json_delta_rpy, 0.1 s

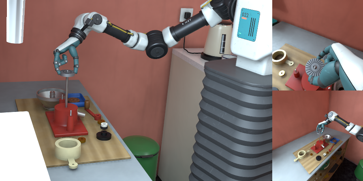R 585 -417 235, 7 45 -89, 99 -16 0, 32, tips 16 13 125, 16 77 125, 6 45 63, -10 43 56, -22 42 51. Base. Camera 1273 969 714, -56 -76 -33, -82 57 8

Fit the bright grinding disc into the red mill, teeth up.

{"arm": {"position": {"x": 0.0, "y": -0.6, "z": -14.5}, "grip": 0.18}}
